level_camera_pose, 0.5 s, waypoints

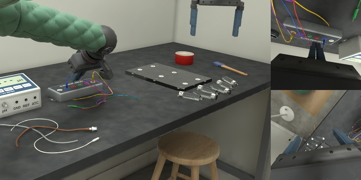R 228 173 993, 0 100 0, -100 0 -8, 110. L -189 374 1153, -47 73 49, -72 0 -70, 5. Camera 444, 1 34 94, 100 -4 0
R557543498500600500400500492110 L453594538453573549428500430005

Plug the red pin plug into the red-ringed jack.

L453596538453573549428500430000
